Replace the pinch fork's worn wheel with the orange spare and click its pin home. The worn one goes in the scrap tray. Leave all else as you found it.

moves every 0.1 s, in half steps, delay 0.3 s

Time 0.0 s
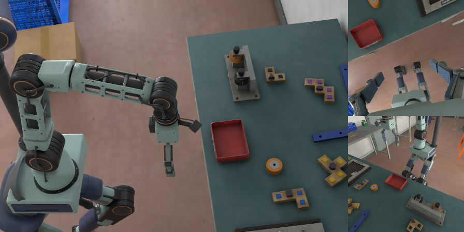C552 R472852484500600500498500400138e386773497

hold
B504501500
B514504500
B528509500
B542513500
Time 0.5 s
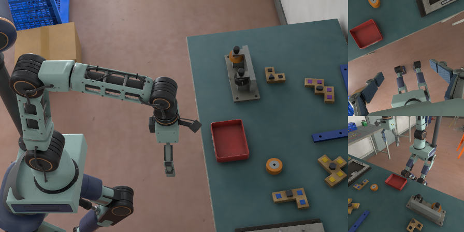C552 R472851484500600500498500400138e386773497

B550516500
B556518501
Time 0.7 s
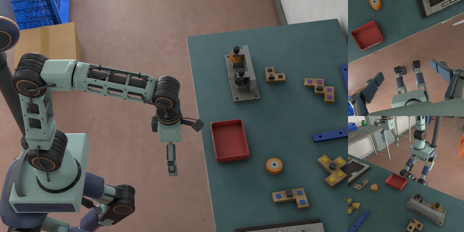C552 R475851485500600500498500400138e388773497

B556518501
B553516500
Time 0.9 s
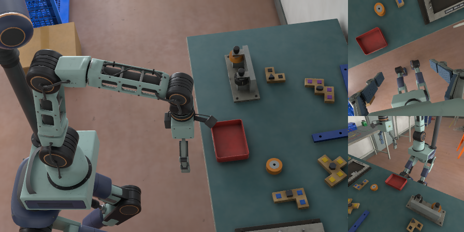C552 R485851488500600500498500400138e396773500

B547514500
B537512500
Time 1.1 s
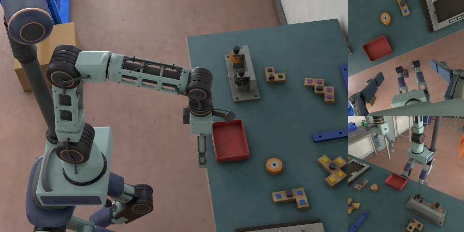C552 R498852492500600500498500400138e409773503

B523508500
B510503500
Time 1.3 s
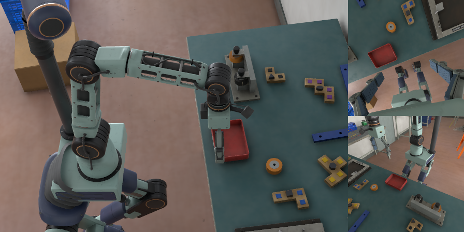C552 R510852495500600500498500400138e421773506

hold
hold
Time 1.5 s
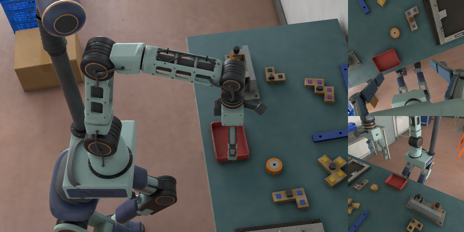C552 R518852497500600500498500400138e430773509

hold
hold
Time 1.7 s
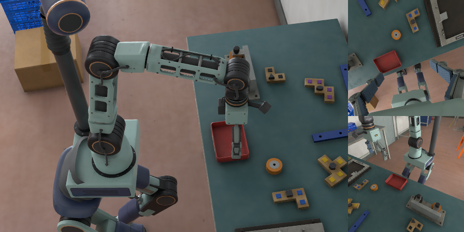C552 R519852498500600500498500400138e433773510

hold
R499504525499502496494
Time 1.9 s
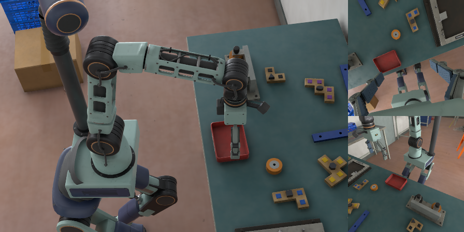C552 R518851498500600500498500400138e433773510

R500508553498504489483
R499510583496504482500
R500512598497506478480
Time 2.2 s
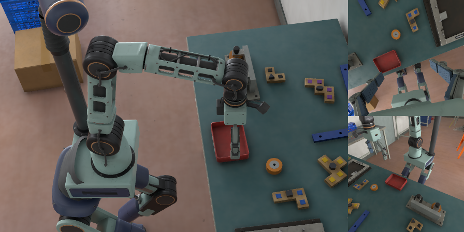C552 R518852498500600500498500400138e432773510

R499514608498506476500
R498514610498506476483
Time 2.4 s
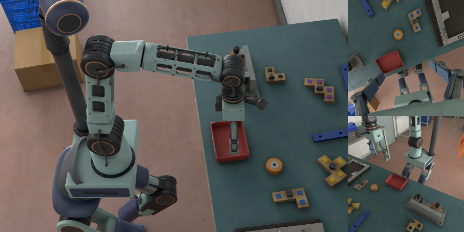C552 R518853503504600499496499400130e429773511

R497514612498508476500
R498516610498508476483
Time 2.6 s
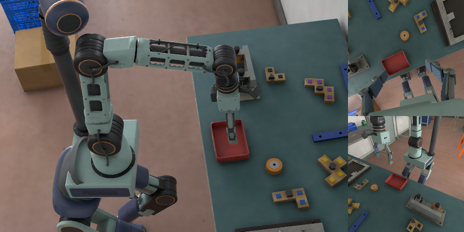C552 R518854514512599498494498400116e424772512

R497516612498506476500
R497516612498506476483
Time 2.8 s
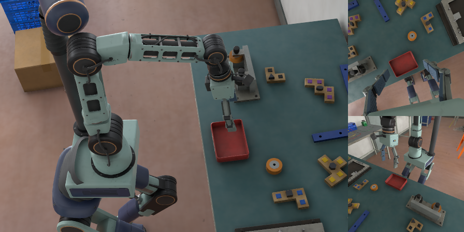C552 R518856526521598496491498400105e419772513

R498514610498508476500
R499516613498508476483
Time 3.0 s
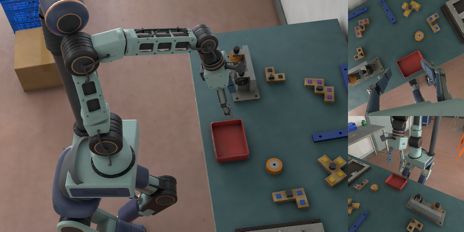C552 R518857538530595494488497401093e417772513

R500516611498508476500
R498518610498508476483
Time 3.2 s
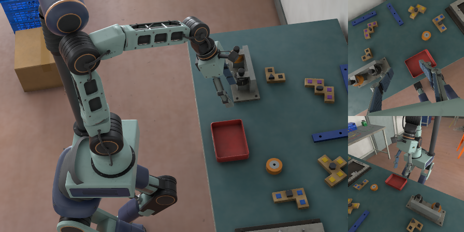C552 R518859550538592492485497401082e417772514

R499520608499506474500
R503524601497506473486e575520557
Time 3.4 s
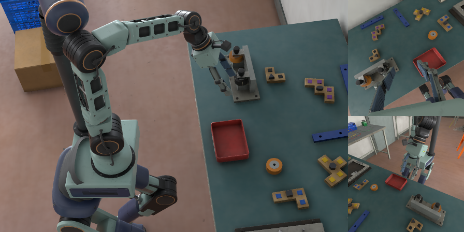C552 R517861562546588489482497402070e421772516

R514536573495508473500
R521546542495510473496
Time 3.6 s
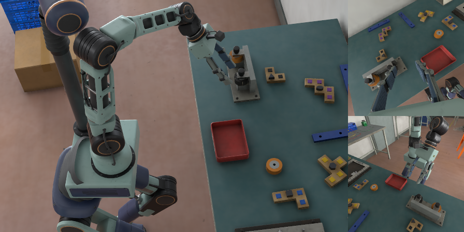C552 R517862574554583486479498402060e429773519

R520540514497508478500
R514526503498502487500
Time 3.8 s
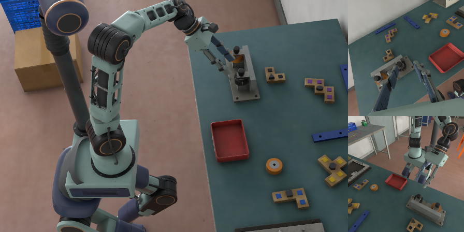C552 R517865585561577484476499403048e438775526

R507510498500500494500
hold
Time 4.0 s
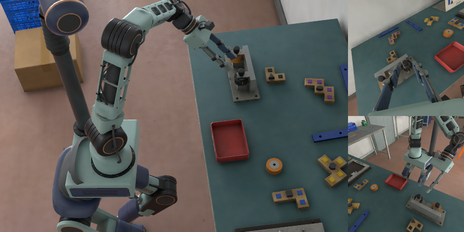C552 R520870590568570480472499404044e445779533

hold
hold
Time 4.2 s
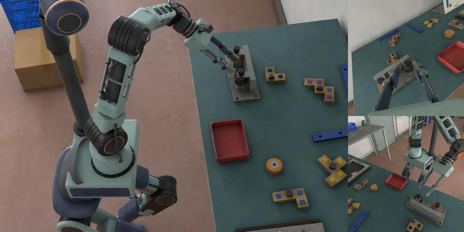C552 R521873591572566478471500404044e447780536

hold
R514514492500500500494
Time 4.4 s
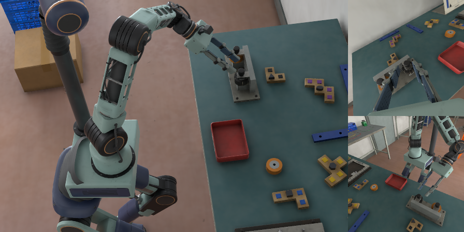C552 R521873591572566478471500404044e447780536

R529524485500500500487
R531526486
R521518490
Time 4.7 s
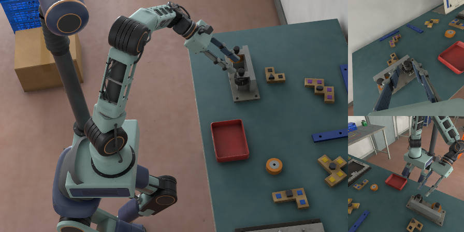C552 R521873591572566479471500404044e447780536

R510510495
hold
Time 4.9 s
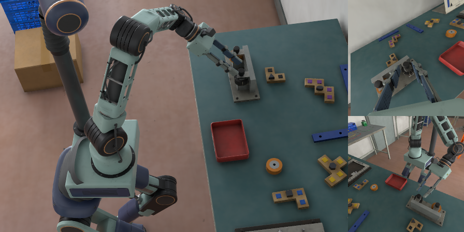C552 R525876589572566478471500404037e449781536

hold
R500498500500500500469
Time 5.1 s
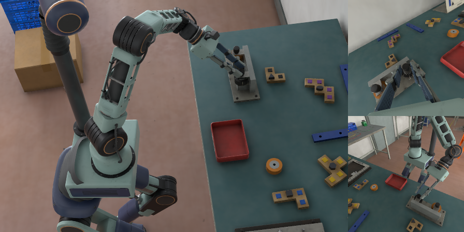C552 R527878588572566478471500404031e450782537

hold
hold
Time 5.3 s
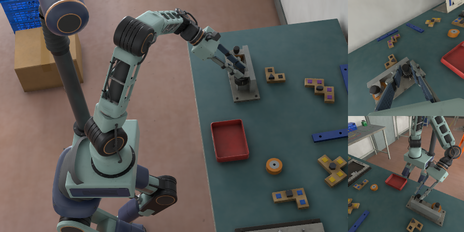C552 R527878588572566478471500404031e451782537

R498500499
hold
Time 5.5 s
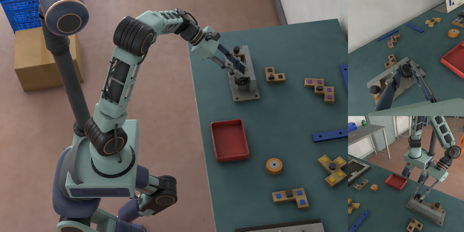C552 R527878588572566478471500404030e451782537

hold
hold
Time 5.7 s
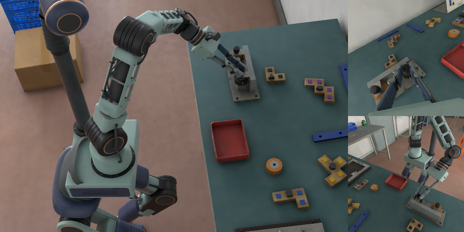C552 R527878588572566479471500404022e451782537

hold
R500484500
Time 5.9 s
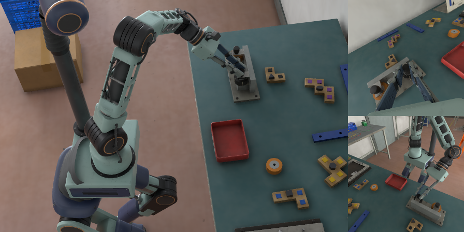C552 R527878588572566479471500404021e451782537

R500468500
R500450500
R498442499501500498500
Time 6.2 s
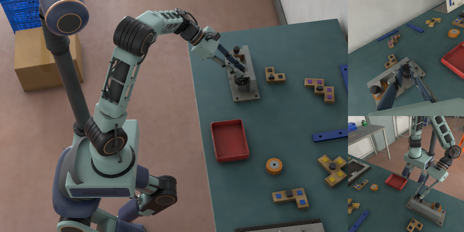C552 R527878588572566479471500404021e451782537

R499438496500500500500
R498450489502502507500
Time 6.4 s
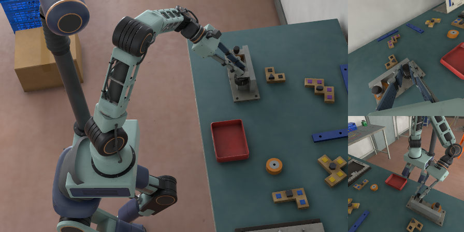C552 R527875588571567478471500404021e450781536

R501476481506502519500
R500500472509500529500
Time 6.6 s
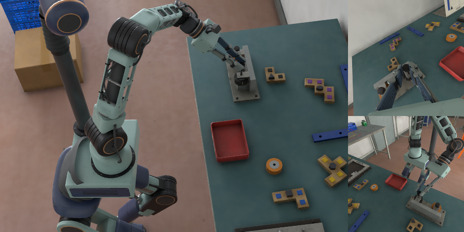C552 R527868588572566479471500404021e447780534

R500514466511500534500
R499516468511500534500
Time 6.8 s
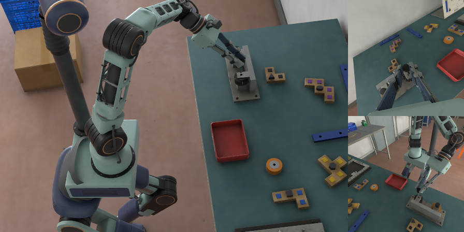C552 R527863587569569479471500404021e444778531

R499518468510500536500
R500518466511500534500
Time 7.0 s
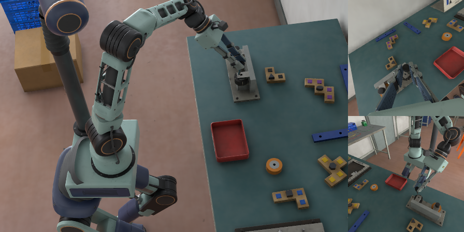C552 R527864583560578482471500404021e443777528

R499518463511500534500
R498518465510500536500
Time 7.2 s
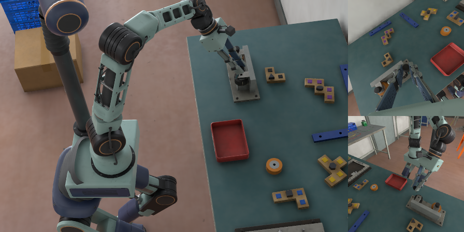C552 R527866580549586485471500404021e443776525

R498518465510500536500
R500518466510500536500
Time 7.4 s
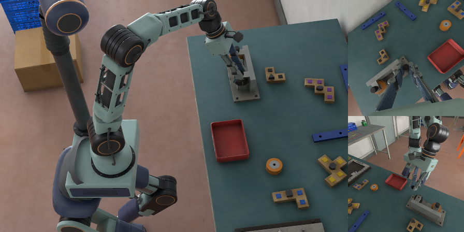C552 R527868576538592489471500404021e444776523

R500518466509500533500
R499520468509500533500
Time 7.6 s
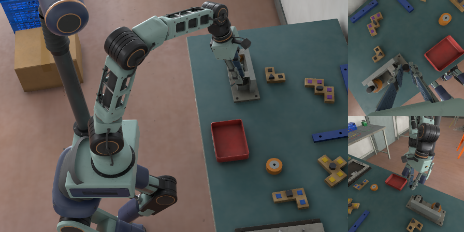C552 R527870572525597493471500404021e447777521

R497522473511500534500
R498526476510500536500
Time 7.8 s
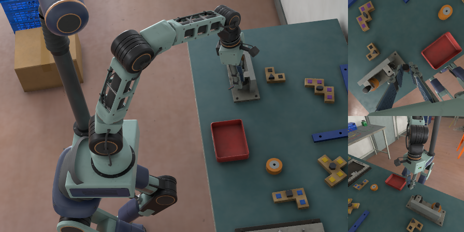C552 R527872568512599497471500404021e451778519

R498534476510500536500
R497542478511502534500
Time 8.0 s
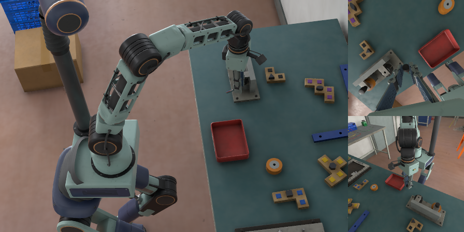C552 R526874565499600500471500404021e456780517

R497554484509502533500
R497564490509500533500e580562480
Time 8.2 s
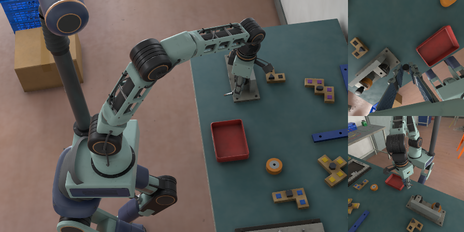C552 R526877563485599504471500404021e463784515

R497564497510500531500
R499558497509500527500
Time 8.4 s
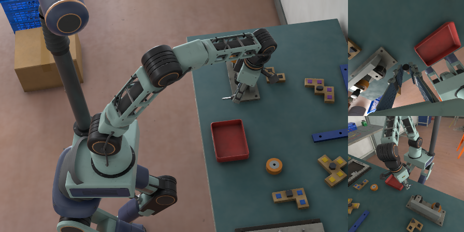C552 R526882560473596509470500405021e470788513

R498540499506500519500
R497524501502500511500
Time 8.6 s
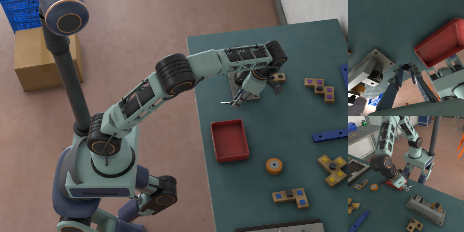C552 R526889560461591512470500404021e479795511

hold
R500502500
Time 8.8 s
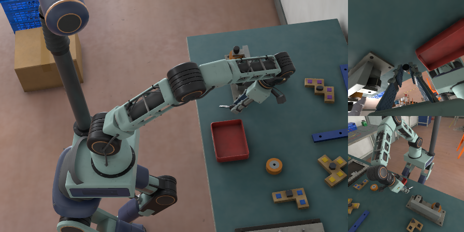C552 R526895559452586515470500404021e486802510

R501500498
hold
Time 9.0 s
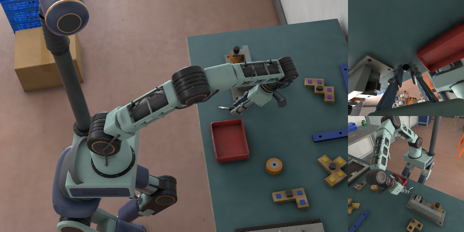C552 R525897560449585515470500404021e489805510

hold
hold
R500506500
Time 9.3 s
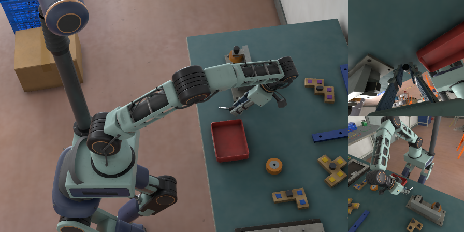C552 R525897559449585515470500404021e489806510

R500512500
R500514500
R500510500
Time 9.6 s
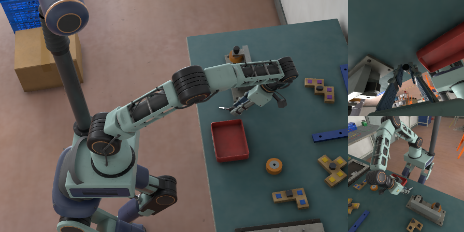C552 R525897559450585515470500404021e489806510

hold
R500502500502500501512
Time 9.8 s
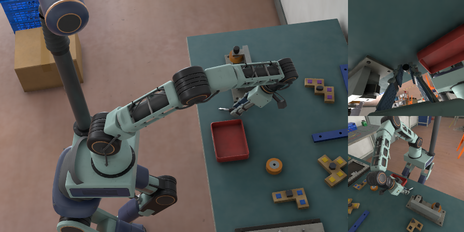C552 R525898559449585515470499404021e490806510

hold
R500500500500500500500
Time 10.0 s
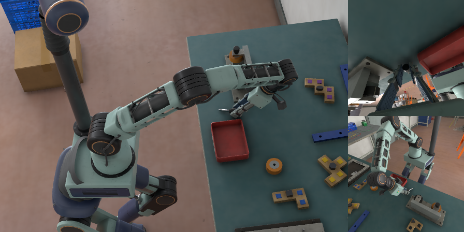C552 R525899559449585515470499404021e490806510

hold
hold
